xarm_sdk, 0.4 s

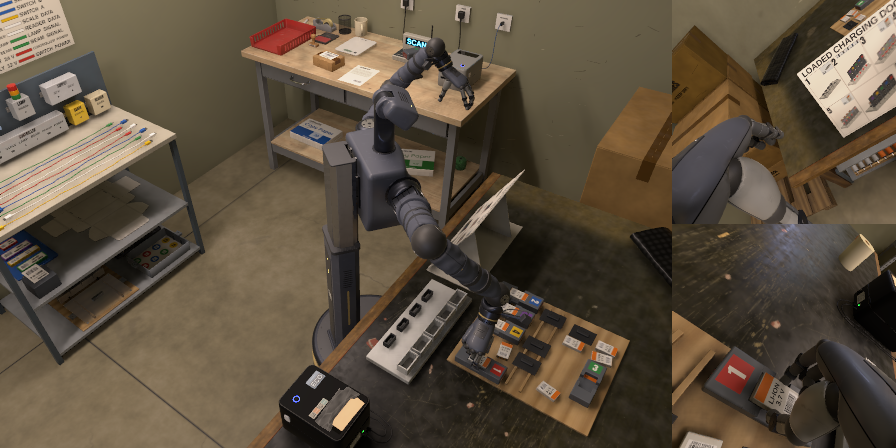R 150 -637 897, 7 5 -100, -79 -61 -9, 18, tips 15 24 124, 15 69 125, 6 45 63, -10 43 56, -22 42 51. L 419 250 1255, 0 0 -100, -65 76 0, 96, tips 15 12 123, 21 -106 124, 4 -106 125, -13 -107 122, -28 -104 102. Base. Camera -484 -1531 2362, 17 73 -66, 97 -26 -4
right.set_servo_cartesian([150.5, -637.2, 896.7, -175.0, -0.3, -52.4])
right.set_gripper_position(161)
right.move_thumb(15.0, 23.9, 123.9)
right.move_index(15.0, 69.4, 125.1)
right.move_middle(6.3, 44.7, 62.9)
right.move_ring(-10.4, 43.1, 55.6)
right.move_little(-22.0, 42.0, 50.5)
left.set_servo_cartesian([419.5, 249.9, 1255.1, 180.0, 0.2, -139.7])
left.set_gripper_position(850)
left.move_thumb(15.1, 12.0, 123.1)
left.move_index(21.1, -105.7, 124.2)
left.move_middle(4.0, -106.2, 125.3)
left.move_ring(-12.5, -106.9, 121.5)
left.move_little(-28.1, -104.4, 102.2)
base.move(0.0, 0.0, 0.0)

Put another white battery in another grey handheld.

right.set_servo_cartesian([151.8, -635.5, 888.4, -179.5, -0.2, -52.4])
right.set_gripper_position(28)
right.move_thumb(16.6, 39.7, 119.9)
right.move_index(16.9, 55.2, 121.6)
right.move_middle(6.3, 44.7, 62.8)
right.move_ring(-10.6, 43.4, 55.5)
right.move_little(-21.6, 42.0, 50.4)
left.set_servo_cartesian([419.9, 250.0, 1254.9, 180.0, 0.2, -139.7])
